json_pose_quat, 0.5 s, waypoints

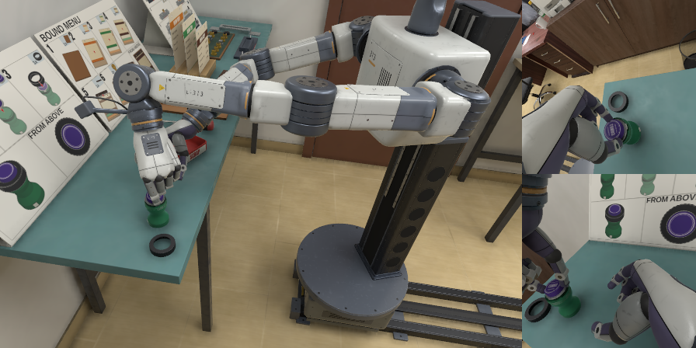R 692 115 56, 15 72 -68, 98 -19 0, 38, tips 15 11 124, 15 83 125, 6 43 75, -10 40 66, -21 39 59. L 710 211 85, 1 -12 -99, 21 -97 12, 16, tips 15 -25 124, 15 -68 125, 7 -45 63, -10 -42 56, -22 -42 51. Base. Camera 650 791 599, -21 -75 -63, -97 22 7
{"right": {"position": [0.692, 0.115, 0.056], "rotation": [0.253, -0.707, -0.582, -0.311], "gripper": 0.038, "thumb": [0.015, 0.011, 0.124], "index": [0.015, 0.083, 0.125], "middle": [0.006, 0.043, 0.075], "ring": [-0.010, 0.040, 0.066], "little": [-0.021, 0.039, 0.059]}, "left": {"position": [0.710, 0.211, 0.085], "rotation": [0.061, 0.993, 0.103, -0.003], "gripper": 0.016, "thumb": [0.015, -0.025, 0.124], "index": [0.015, -0.068, 0.125], "middle": [0.007, -0.045, 0.063], "ring": [-0.010, -0.042, 0.056], "little": [-0.022, -0.042, 0.051]}, "base": [0.000, 0.000, 0.000]}

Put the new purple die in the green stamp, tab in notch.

{"right": {"position": [0.692, 0.114, 0.056], "rotation": [0.252, -0.707, -0.583, -0.311], "gripper": 0.037, "little": [-0.022, 0.039, 0.059]}, "left": {"position": [0.710, 0.212, 0.082], "rotation": [0.016, 0.999, 0.047, 0.001], "gripper": 0.000, "thumb": [0.016, -0.043, 0.120], "index": [0.017, -0.050, 0.120], "ring": [-0.011, -0.042, 0.056], "little": [-0.021, -0.041, 0.052]}}
